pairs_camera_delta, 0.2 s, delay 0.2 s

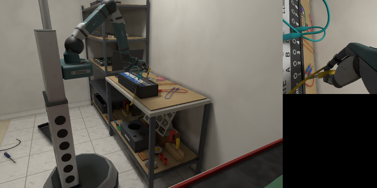R 53 -181 1516, 65 73 23, 39 -57 72, 0, tips 9 37 124, 19 57 126, 7 45 63. Base. Camera 1339, 0 -94 -35

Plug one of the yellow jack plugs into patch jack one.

position x=+2 y=+14 z=+7 rotation rx=+0.3 ry=-0.1 rz=-0.2 grip=+1 thumb thumb_x=+7 thumb_y=+11 thumb_z=-3 index index_x=-1 index_y=-11 index_z=-4 middle middle_x=+0 middle_y=+0 middle_z=+0 | base forward=+0 left=+0 turn_left=+0.0
